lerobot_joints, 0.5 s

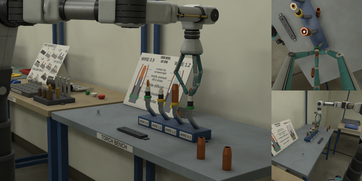R joints 88 71 -89 70 -91 88 -116, 540 -532 191, 0 0 -100, 43 -90 0, 15, tips 0 -14 199, 12 7 200, -12 7 200. Torso joints 433. Base. Camera -818 -1569 482, 70 69 -17, 70 -71 1
{"j1.pos": 88.1, "j2.pos": 70.5, "j3.pos": -89.1, "j4.pos": 69.8, "j5.pos": -90.7, "j6.pos": 88.3, "j7.pos": -116.0, "grip.pos": 9, "thumb_x.pos": 0.0, "thumb_y.pos": -14.0, "thumb_z.pos": 199.2, "index_x.pos": 12.1, "index_y.pos": 6.9, "index_z.pos": 199.6, "middle_x.pos": -11.9, "middle_y.pos": 6.8, "middle_z.pos": 199.6, "t1.pos": 433.0, "forward.pos": 0.0, "left.pos": 0.0, "turn_left.pos": 0.0}

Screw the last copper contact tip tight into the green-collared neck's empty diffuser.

{"j1.pos": 87.7, "j2.pos": 70.4, "j3.pos": -88.6, "j4.pos": 69.6, "j5.pos": -90.7, "j6.pos": 88.4, "j7.pos": -146.7, "grip.pos": 0, "thumb_x.pos": 0.0, "thumb_y.pos": -3.9, "thumb_z.pos": 196.1, "index_x.pos": -1.6, "index_y.pos": -0.6, "index_z.pos": 194.5, "middle_x.pos": 1.5, "middle_y.pos": -0.9, "middle_z.pos": 194.7, "t1.pos": 433.4, "forward.pos": 0.0, "left.pos": 0.0, "turn_left.pos": 0.0}
